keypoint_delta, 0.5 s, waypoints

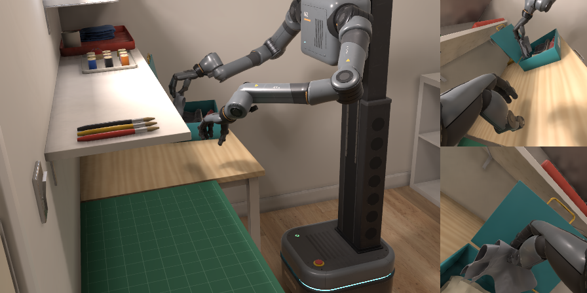R -234 613 2139, -42 90 -6, -89 -43 -14, 0, tips 16 38 124, 24 53 125, 6 54 127, -13 48 121. L -58 663 1707, -18 97 18, 69 26 -68, 40, tips 17 -18 124, 26 -75 125, 6 -75 124, -15 -76 121. Base. Camera 1581, -2 38 93, 100 6 0

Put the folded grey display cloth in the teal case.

R490549499486495497479488496t505529487i499484493m500487494r500499499 L500500500503501497497499503t500501500i500500500m500500500r500500500 B500500500
